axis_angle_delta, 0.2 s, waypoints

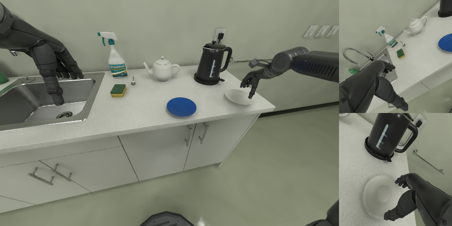R 566 -546 977, 0 1 -100, 95 -30 0, 89, tips 15 -5 124, 21 99 125, 4 99 125, -12 99 122, -28 99 105. L 433 157 1156, 0 0 -100, -100 0 0, 96, tips 15 12 123, 21 -106 124, 4 -106 125, -13 -107 122, -28 -104 102. Camera 137 -21 1306, 71 -18 -69, -22 -98 3

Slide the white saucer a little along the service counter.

right position: -1.6 -6.4 -0.8; rotation: -0.05 0.04 -1.00 5.9; gripper: 8.8; thumb: 0.0 0.0 0.1; index: 0.0 0.0 0.0; middle: 0.0 0.0 0.0; ring: 0.0 0.0 0.0; little: 0.0 0.0 0.0
left position: 0.1 0.0 0.1; rotation: -0.55 -0.83 0.10 0.1
